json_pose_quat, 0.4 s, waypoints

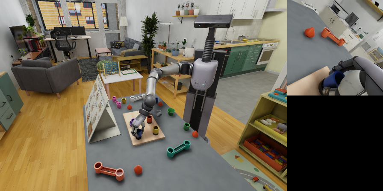R 692 -207 49, 12 11 -99, 93 -35 8, 25, tips 11 19 104, 20 54 105, 5 59 105, -8 36 47. Base. Camera 1173 122 636, -74 -46 -49, -52 85 0
{"arm": {"position": [0.692, -0.207, 0.049], "rotation": [0.007, -0.816, -0.572, -0.082], "gripper": 0.025, "thumb": [0.011, 0.019, 0.104], "index": [0.020, 0.054, 0.105], "middle": [0.005, 0.059, 0.105], "ring": [-0.008, 0.036, 0.047]}, "base": [0.000, 0.000, 0.000]}

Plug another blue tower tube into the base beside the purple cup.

{"arm": {"position": [0.692, -0.207, 0.030], "rotation": [0.006, -0.816, -0.572, -0.082], "gripper": 0.010, "thumb": [0.013, 0.039, 0.099], "index": [0.019, 0.048, 0.103], "middle": [0.005, 0.046, 0.100]}}
